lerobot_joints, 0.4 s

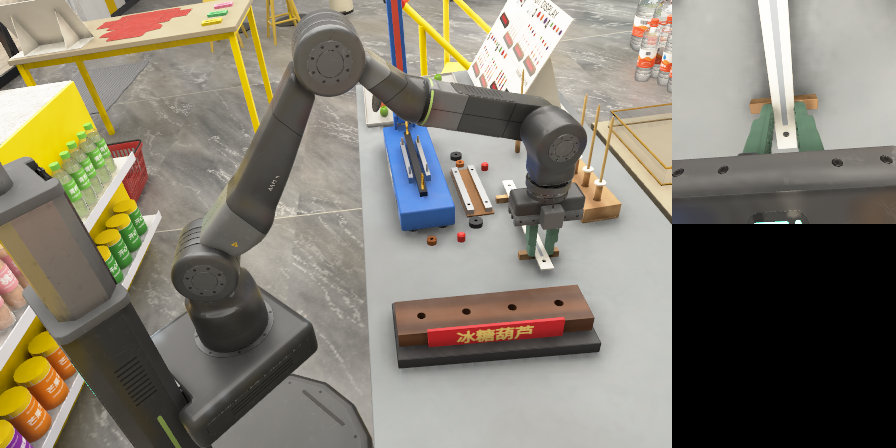R joints 39 46 64 0 70 -83, 486 -427 27, 0 0 -100, 69 -72 0, 21. Torso joints 328. Base. Camera -206 -726 664, 50 63 -60, 70 -70 -15
{"j1.pos": 38.9, "j2.pos": 46.3, "j3.pos": 63.8, "j4.pos": 0.2, "j5.pos": 69.8, "j6.pos": -82.9, "grip.pos": 19, "t1.pos": 327.9, "forward.pos": 0.0, "left.pos": 0.0, "turn_left.pos": 0.0}

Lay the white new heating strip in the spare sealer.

{"j1.pos": 38.8, "j2.pos": 45.4, "j3.pos": 63.3, "j4.pos": 0.2, "j5.pos": 71.1, "j6.pos": -82.8, "grip.pos": 0, "t1.pos": 327.9, "forward.pos": 0.0, "left.pos": 0.0, "turn_left.pos": 0.0}
